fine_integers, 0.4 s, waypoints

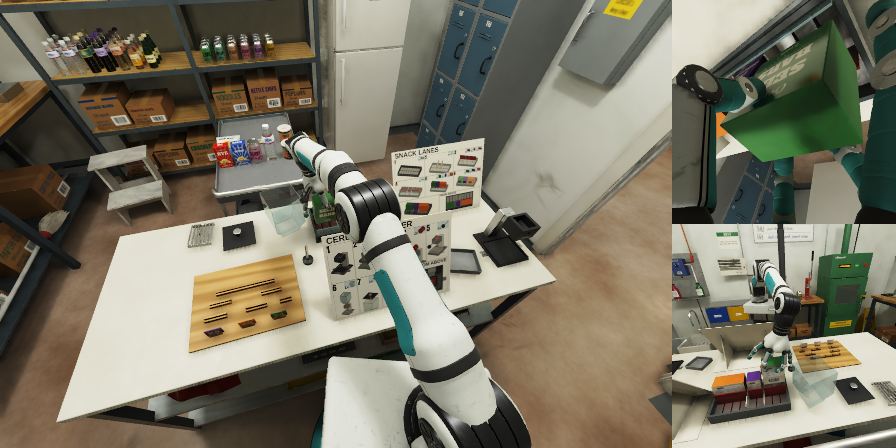R 721 275 177, 10 -29 -95, 95 32 0, 56, tips 0 -36 146, 89 -29 145, 21 29 146, -21 29 146, -89 -29 145. Base. Camera 21 194 854, 65 4 -76, 7 -100 0
72095,27490,17654,16729,23403,-2652,5638,0,-3627,14627,8909,-2902,14528,2139,2927,14584,-2115,2919,14603,-8926,-2855,14534,0,0,0

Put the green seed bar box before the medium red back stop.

72201,27469,15968,16769,23454,-2580,4233,0,-2480,14240,8897,-2909,14535,1862,2132,14337,-1839,2097,14361,-8919,-2844,14542,19,-10,1
